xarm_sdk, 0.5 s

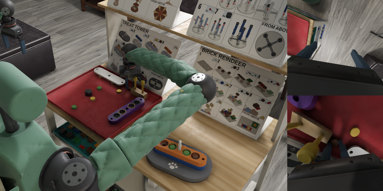R 778 33 26, 0 0 -100, -58 82 0, 25. L 517 552 226, 0 0 -100, 0 100 0, 110. Camera -339 -710 989, 68 40 -61, 52 -86 1
right.set_servo_cartesian([777.6, 33.0, 26.2, -180.0, -0.2, -144.8])
right.set_gripper_position(191)
left.set_servo_cartesian([516.8, 551.7, 226.4, 180.0, -0.1, 180.0])
left.set_gripper_position(850)

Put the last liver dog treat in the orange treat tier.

right.set_servo_cartesian([777.6, 33.1, 72.3, -179.9, -0.2, -144.8])
right.set_gripper_position(145)
left.set_servo_cartesian([517.0, 551.7, 226.3, 179.9, -0.1, 180.0])
